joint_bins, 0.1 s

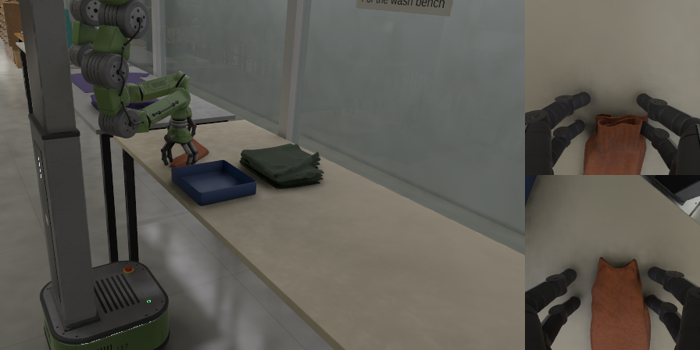R joints -29 -32 34 97 137 124 41, 310 -71 815, 0 0 -100, -57 82 0, 80, tips 19 -48 146, 18 48 146, -18 48 147, -18 -48 146. L joints 7 -10 34 75 138 123 -49, 458 241 816, 0 0 -100, 100 0 0, 51, tips 18 34 146, 18 -33 146, -18 -41 147, -18 39 147. Torso joints 774. Base. Camera -368 -1621 1459, 53 76 -38, 83 -55 6

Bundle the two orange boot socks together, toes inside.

128 128 128 128 128 128 128 161 128 128 128 128 128 128 128 128 128 128 128 128 128 128 128 128 128 128 128 158 128 128 128 128 128 128 128 128 128 128 131 127 128 128 128 128
